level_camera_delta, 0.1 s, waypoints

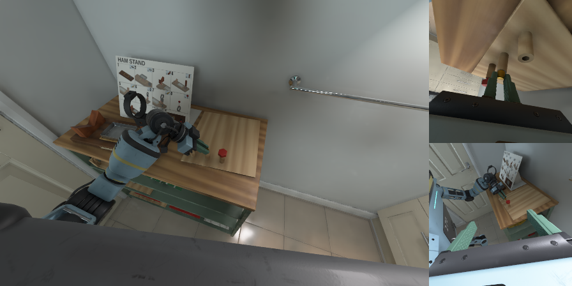R 341 159 112, -78 45 45, 52 6 85, 110. L -37 455 348, 63 77 8, -13 0 99, 15. Base. Camera 529, 0 77 64, 100 0 0

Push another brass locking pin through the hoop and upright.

R500501500500500500500 L500490500500500500485 B500500500
